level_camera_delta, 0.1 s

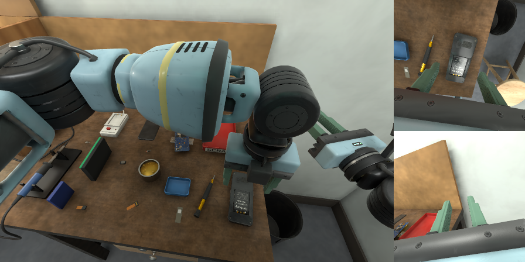R 273 266 310, -21 0 98, 98 0 21, 32. L 106 336 179, 0 100 0, 98 0 -22, 74. Base. Head 8 45. Camera 412, 0 71 71, 100 0 0

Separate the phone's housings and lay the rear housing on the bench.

R500500500 L499505495500500500500 B500500500
